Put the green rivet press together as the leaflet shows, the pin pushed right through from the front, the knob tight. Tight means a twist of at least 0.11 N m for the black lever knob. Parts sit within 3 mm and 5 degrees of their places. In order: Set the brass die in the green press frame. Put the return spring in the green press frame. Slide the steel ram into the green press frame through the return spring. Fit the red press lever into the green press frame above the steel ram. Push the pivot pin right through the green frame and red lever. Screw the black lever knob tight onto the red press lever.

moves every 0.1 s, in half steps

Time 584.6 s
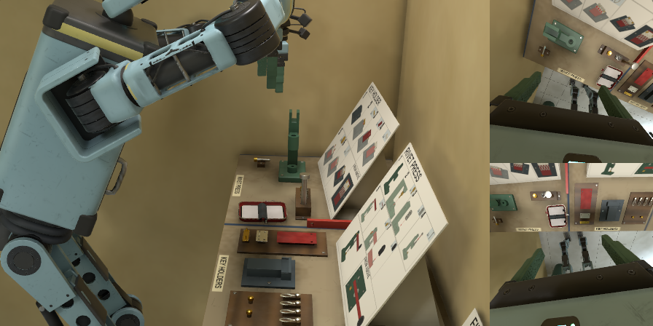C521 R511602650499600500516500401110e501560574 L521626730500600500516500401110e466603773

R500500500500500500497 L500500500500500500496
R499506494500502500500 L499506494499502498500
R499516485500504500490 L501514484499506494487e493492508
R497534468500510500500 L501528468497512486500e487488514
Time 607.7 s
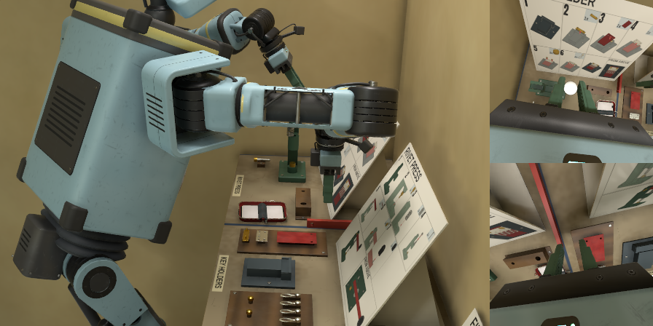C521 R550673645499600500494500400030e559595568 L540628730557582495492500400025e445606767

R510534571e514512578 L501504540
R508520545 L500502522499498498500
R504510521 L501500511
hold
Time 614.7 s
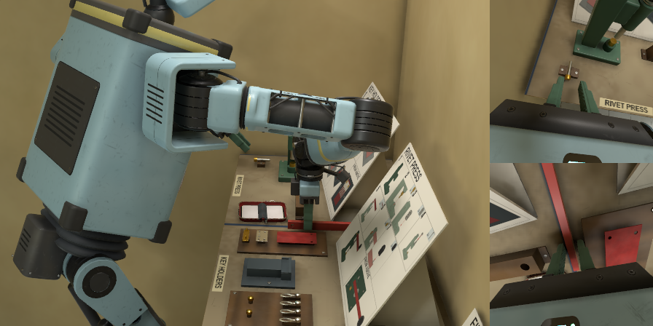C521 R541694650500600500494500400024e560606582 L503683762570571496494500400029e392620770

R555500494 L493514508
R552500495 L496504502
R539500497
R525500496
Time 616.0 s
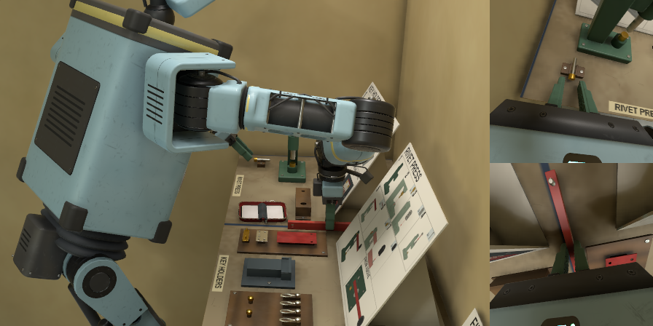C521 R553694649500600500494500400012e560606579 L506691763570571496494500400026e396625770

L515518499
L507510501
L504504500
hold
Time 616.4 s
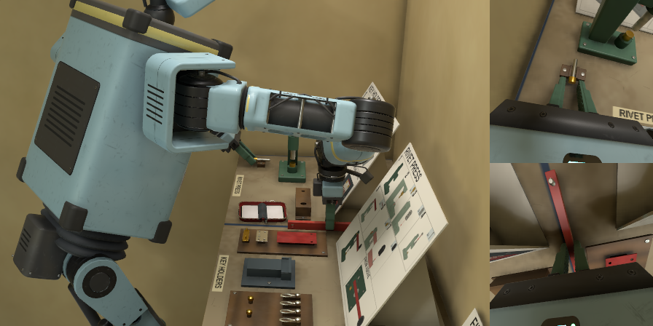C521 R553694649500600500494500400012e560606579 L508694763571571496494500400023e398627769

hold
L500500500501500502477
hold
hold
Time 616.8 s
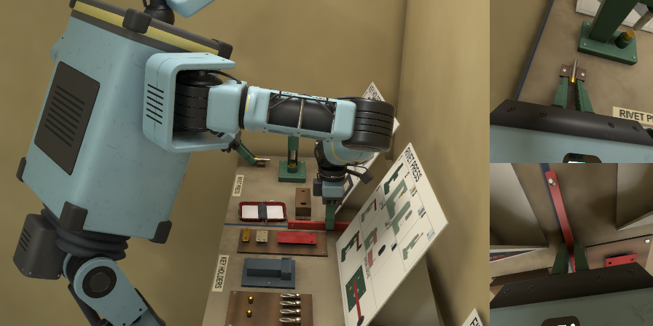C521 R553694649500600500494500400012e560606579 L508694763570571496494500400013e398627769

hold
hold
hold
R498488501 L500486500
R496472500 L500468500
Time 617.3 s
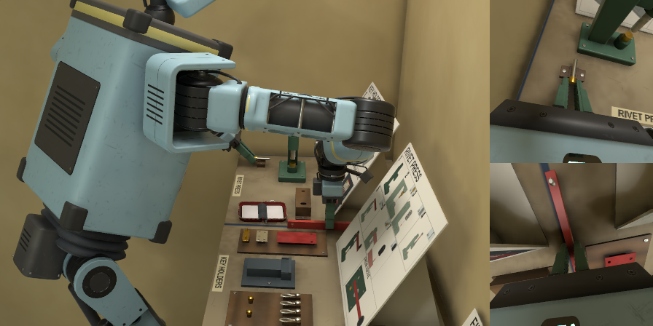C521 R553692649500600500494500400012e560605579 L508692763570571496494500400013e398627769

R495446503502502499500 L504446500
R489424506500504500500e503460492 L511430499
R484416522500518500500e504454507 L519414501
R479418538500534500500e503462528 L522410500
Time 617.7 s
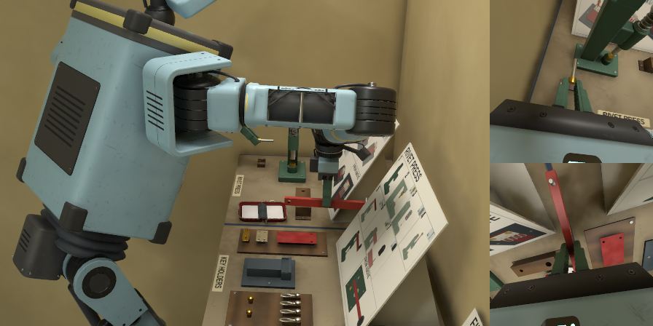C521 R550677652500600500483500401012e561598578 L511675763570571496495500400013e397622771

R476420553500546500500e503466541 L525408500500502500500
R472424560500554500500e502466551 L524410499
R473428566502558499500e499466559 L522412500
R477432573502558499500e497468567 L521420501
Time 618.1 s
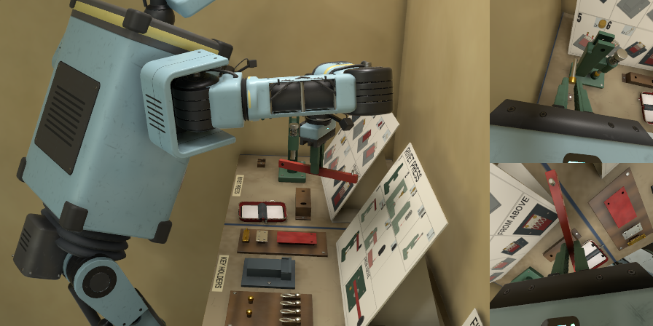C521 R544661665500600500445500416012e561591589 L517656763570571496494500400013e401616773

R483438579500556500500e492470576 L515444499
R486444586500556500500e487470579 L511464499
R490450593502554499500e481472584 L504482500
R492456597502552499500
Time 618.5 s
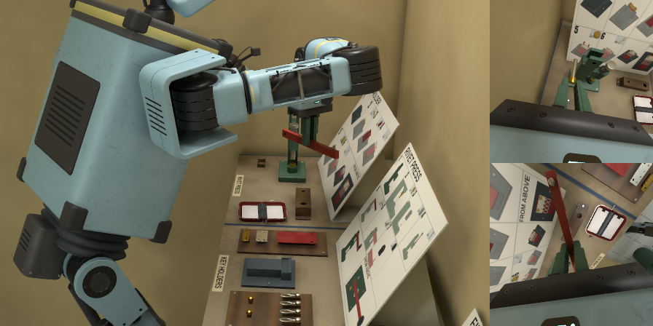C521 R541651682500600500418500442012e558584607 L519649763570571496494500400013e403614774

R495458598502552499500
R496464599502550499500
R499476602502546499500
R500486604502544499500
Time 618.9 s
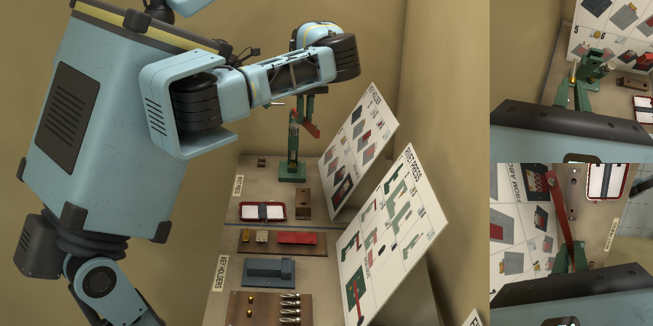C521 R539643706500600500402500481012e549582627 L518649763570571496494500400013e403614774

R501494601502540499500
R504500593502534499500
R504502568502524499500
R502500542501516497500
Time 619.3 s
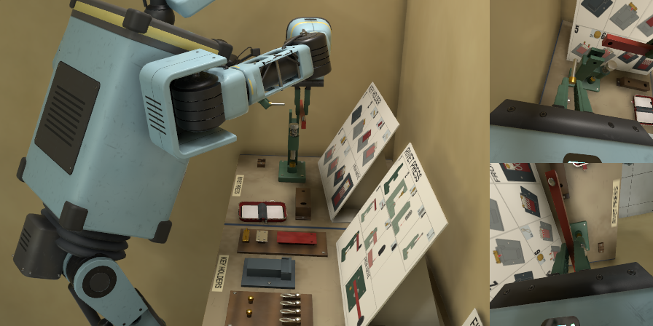C521 R539643724500600500400500504012e535586646 L518649763570571496494500400013e403614774

R503500519
hold
R502498499500500500500
hold
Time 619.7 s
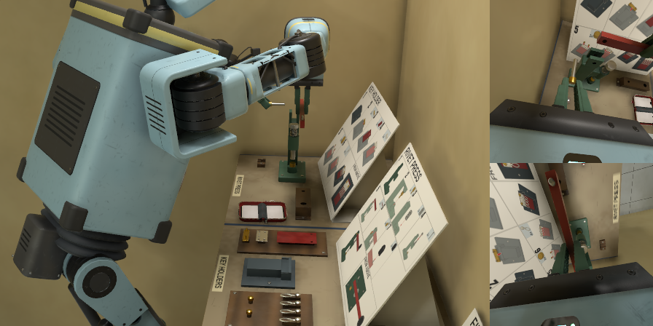C521 R539643726500600500400500506012e532586648 L518649763570571496494500400013e403614774

hold
R494502501 L497502495
R486504503498500501500 L497506486
R481506503 L495510473501500502500
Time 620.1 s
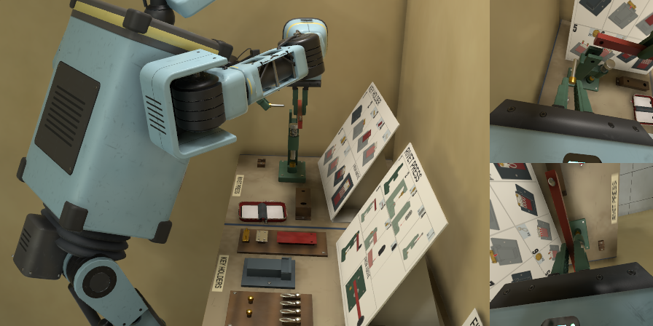C521 R537644726500600500400500506012e532587649 L518650761570571496494500400013e403614774

R481506503499500503500 L495514464
R487508500 L492518459
R491510500 L493518461
R491508500 L499512471
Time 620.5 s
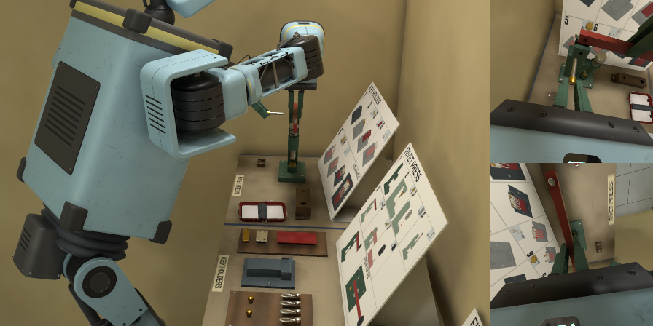C521 R534647726499600500400499506012e532588649 L517654752570572496494500400013e404616773

R491504500 L506504486
R496504500 L511502494
R500508500 L511500499
R500516500 L507500501
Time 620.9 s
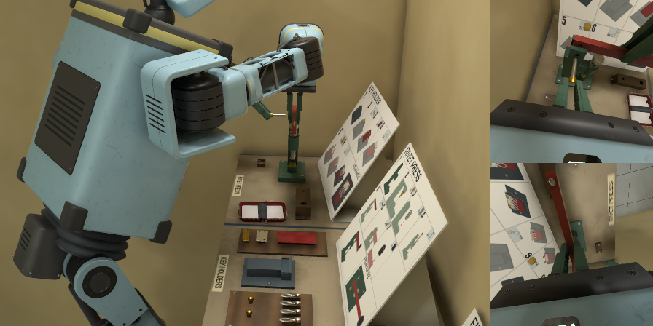C521 R534649726499600500400499506012e532589649 L519654751569572496494500400013e406617773

R500518500 L504498500
R500516500
R500512500
hold
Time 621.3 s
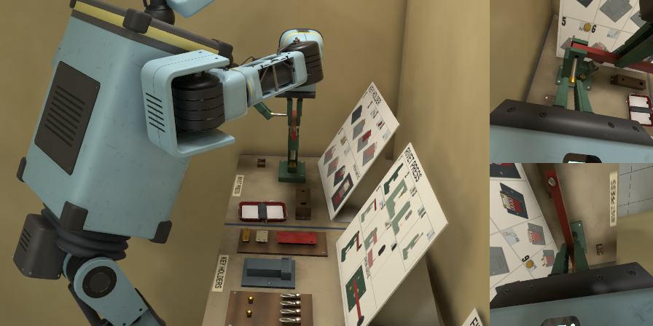C521 R534652727499600500400499506012e532591650 L520654751570572496494500400013e407617773

hold
hold
R499498498 L502500499
L505500497
R502500499 L510498497
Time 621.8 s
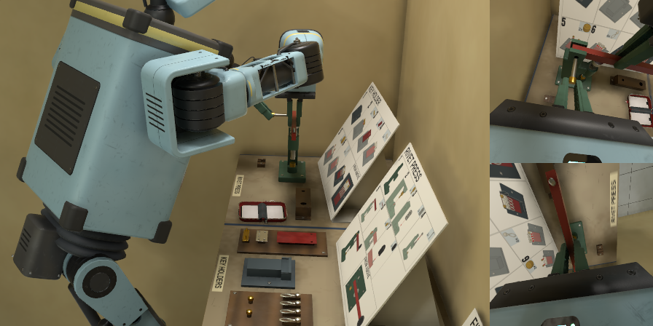C521 R534653726499600500400499506012e532591650 L520654751570572496494500400013e408618773

L511498499
R500498500 L511500499
L511500499
L511500499
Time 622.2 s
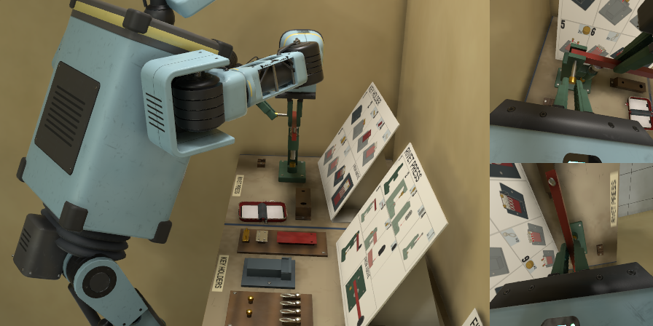C521 R534653726499600500400499506012e532591650 L523654751570572496494500400013e410618773

L511500499
L510500497
L510500497
L511500499
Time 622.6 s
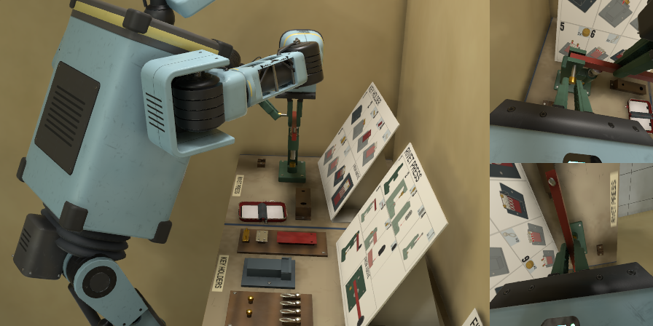C521 R534653726499600499400499506012e532591650 L525654751569572496494500400013e412619773

L511500499500502500500
L511500499
L511500499
L511500499
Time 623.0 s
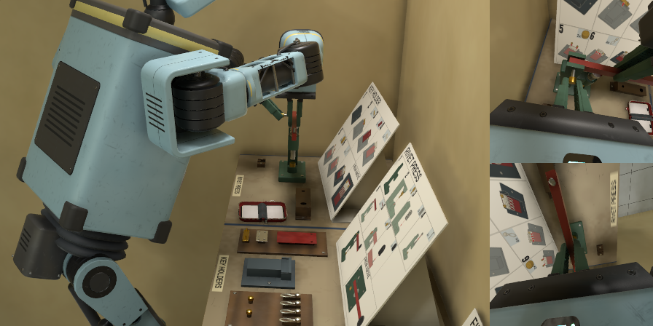C521 R534653726499600499400499506012e532591650 L528654750569572495493500400013e415619772

L511500499
L511500499
L511500499
L511500499
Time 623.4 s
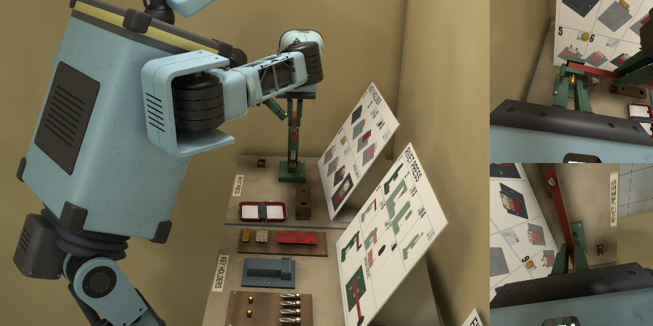C521 R534653726499600500400499506012e532591650 L530654750569572495493500400013e417620772

L511500499
hold
L502500499
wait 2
R499500498500500500518 L502500499500500500511
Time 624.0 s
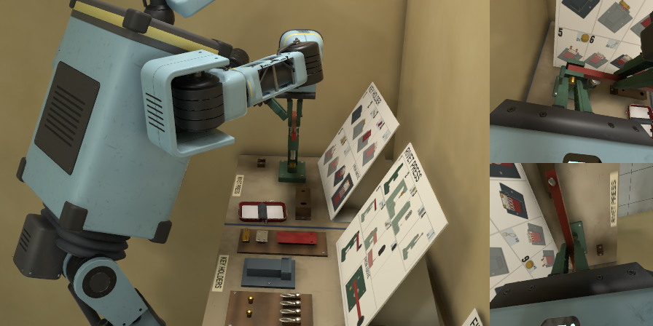C521 R534653726499600500400499506012e532591650 L531654750569572495493500400013e419620772

hold
hold
hold
R500490500 L496498500
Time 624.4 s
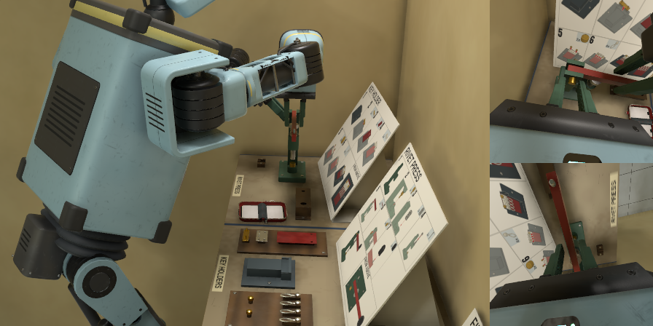C521 R534653726499600500400499506030e532591649 L531654750569572495493500400024e419620772

R500470500 L485492501
R499458485 L468484503
R496460457500496500500 L448478505
R494472429500490500500 L429478506
